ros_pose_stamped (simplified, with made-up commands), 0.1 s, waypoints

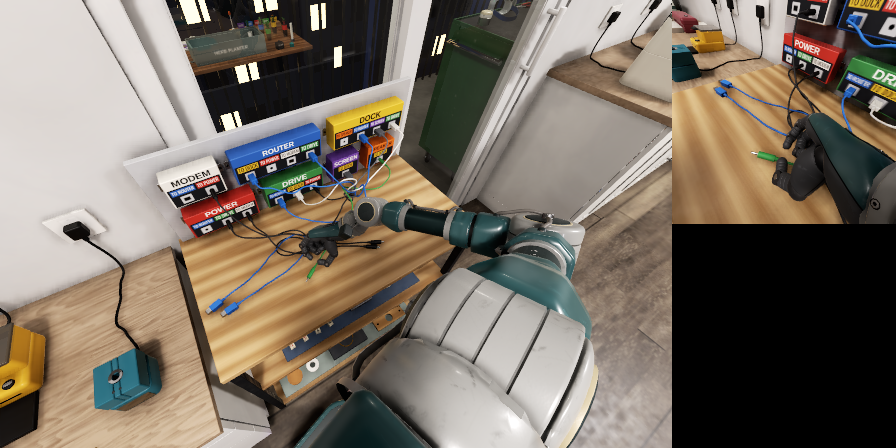R 410 -291 22, -12 47 -87, 97 24 0, 5, tips 18 32 107, 18 62 108, 6 43 74, -10 40 66, -21 39 60. Base. Head -46 52. Camera 104 -60 672, 43 -44 -79, -72 -70 0
pose: {position: {x: 0.4099, y: -0.2905, z: 0.0224}, orientation: {x: -0.594, y: -0.764, z: -0.156, w: 0.199}}
gripper: {position: 0.0055}
thumb: {thumb_x: 0.0178, thumb_y: 0.0321, thumb_z: 0.1067}
index: {index_x: 0.0183, index_y: 0.0619, index_z: 0.1082}
middle: {middle_x: 0.0063, middle_y: 0.0432, middle_z: 0.0744}
ring: {ring_x: -0.0097, ring_y: 0.0401, ring_z: 0.0658}
little: {little_x: -0.0212, little_y: 0.0389, little_z: 0.0595}
base: {forward: 0.0000, left: 0.0000, turn_left: 0.000}
head: {pan: -0.800, tilt: 0.900}

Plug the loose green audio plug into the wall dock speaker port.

pose: {position: {x: 0.4089, y: -0.2865, z: 0.0190}, orientation: {x: -0.584, y: -0.772, z: -0.149, w: 0.200}}
thumb: {thumb_x: 0.0178, thumb_y: 0.0317, thumb_z: 0.1068}
index: {index_x: 0.0183, index_y: 0.0622, index_z: 0.1083}
middle: {middle_x: 0.0063, middle_y: 0.0432, middle_z: 0.0746}
ring: {ring_x: -0.0097, ring_y: 0.0401, ring_z: 0.0659}
little: {little_x: -0.0209, little_y: 0.0393, little_z: 0.0592}
base: {forward: 0.0003, left: -0.0001, turn_left: 0.001}
head: {pan: -0.796, tilt: 0.901}
